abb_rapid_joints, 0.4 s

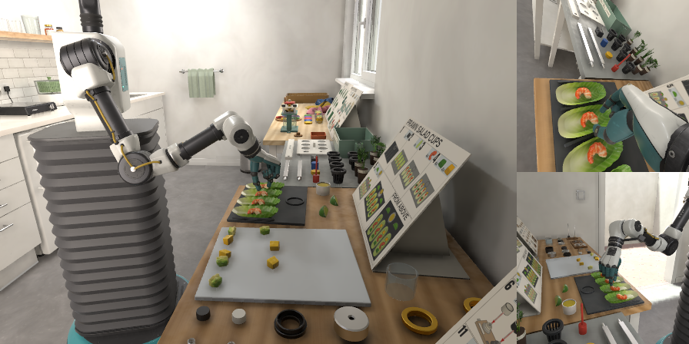R joints 18 13 102 30 -84 -24, 515 -240 51, 0 0 -100, 86 51 0, 14, tips 15 26 124, 15 68 126, 7 43 73, -10 39 64, -22 40 58. Torso joints 347. Base. Camera 353 -1228 434, 14 94 -32, 99 -15 -2
MoveAbsJ [18.3,12.7,102.3,30.2,-84.5,-24.5], vmax, fine, tool0;
g_MoveTo 14.3;
Set_thumb [15.4,26.0,124.1];
Set_index [15.4,67.8,125.5];
Set_middle [6.6,42.7,72.9];
Set_ring [-10.1,39.2,64.3];
Set_little [-22.1,40.2,57.6];
Set_torso [346.7];
Set_base [0.0,0.0,0.0];

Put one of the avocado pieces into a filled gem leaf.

MoveAbsJ [13.5,28.1,104.8,37.2,-77.8,-10.4], vmax, fine, tool0;
g_MoveTo 15.0;
Set_thumb [15.5,25.5,124.1];
Set_index [15.4,67.6,125.5];
Set_middle [6.6,42.9,73.4];
Set_ring [-10.1,40.2,65.3];
Set_little [-21.5,39.1,59.1];
Set_base [0.0,-0.1,0.0];
